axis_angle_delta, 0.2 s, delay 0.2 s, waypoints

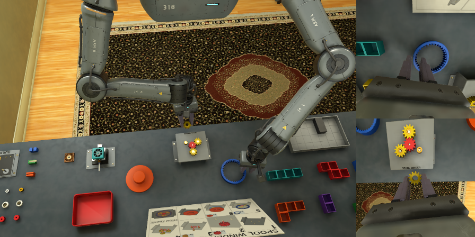R 260 -20 895, 32 5 -95, 15 -99 -1, 32. L 478 208 852, 9 -2 -100, -19 -98 0, 24. Base. Camera 768 -125 1942, -45 6 -89, 10 99 1

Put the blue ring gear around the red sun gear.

right position: 6.1 -1.4 1.7; rotation: 0.00 0.00 1.00 16.2; gripper: 2.2
left position: 0.1 0.0 0.1; rotation: 0.29 -0.69 -0.66 0.3
base: 0.0 0.0 0.0
